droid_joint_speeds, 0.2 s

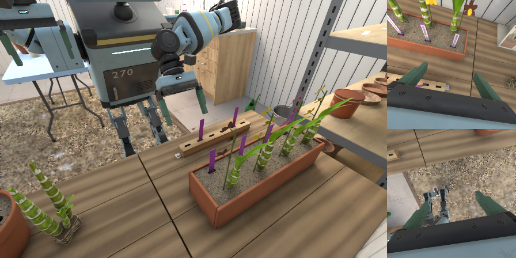R joints 29 130 35 123 140 -90 47, 325 -285 355, 0 0 -100, 0 -100 0, 110. L joints 141 14 -104 98 -109 75 -92, 587 6 206, 60 -2 -80, -3 -100 0, 110. Torso joints 362. Base. Camera 980 -227 501, -67 43 -60, 54 84 0

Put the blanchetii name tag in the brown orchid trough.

[0.00, 0.00, 0.00, 0.00, 0.00, 0.00, 0.00, 0.00, 0.04, 0.03, 0.02, 0.10, 0.02, 0.05, 0.05, 0.00, 0.000, 0.000, 0.000, 0.00]
